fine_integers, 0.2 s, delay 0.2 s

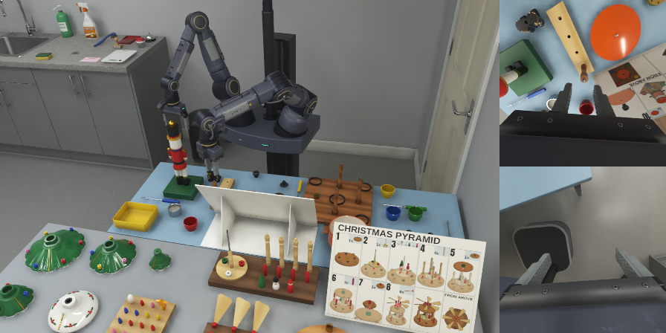R 271 -380 891, 0 0 -100, 0 -100 0, 110. L 585 21 937, 0 0 -100, 33 94 0, 36. Base. Camera 1704 822 1902, -71 -40 -58, -45 89 -6
27135,-38018,89051,-31416,-2,35,11000,58518,2114,93670,5286,30946,17,3584,0,0,0

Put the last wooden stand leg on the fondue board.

27129,-38024,89050,-31423,-1,19,11000,58712,2309,91284,5293,30944,19,3584,1,1,1
